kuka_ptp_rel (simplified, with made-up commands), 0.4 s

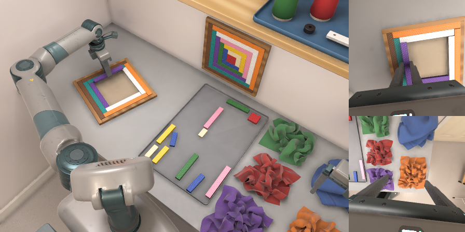R joints 109 58 -86 112 -73 104 -124, 520 -333 282, 0 0 -100, 0 -100 0, 128. L joints 79 82 -85 73 92 -79 -22, 508 739 52, 8 -2 -100, -22 -98 1, 21. Torso joints 630. Camera -31 -240 1172, 42 41 -81, 70 -72 -1

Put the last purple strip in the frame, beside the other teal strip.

L: PTP_REL {A1 -1.45, A2 0.11, A3 -0.33, A4 0.15, A5 0.16, A6 1.54, A7 -0.02}
L: GRIP(0.0)
